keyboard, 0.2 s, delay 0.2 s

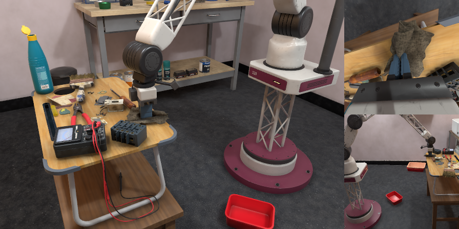R -89 424 799, 0 100 0, 36 0 -93, 4. Camera 1155, 0 47 88, 100 0 0

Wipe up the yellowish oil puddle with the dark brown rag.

> a11 s8 x4
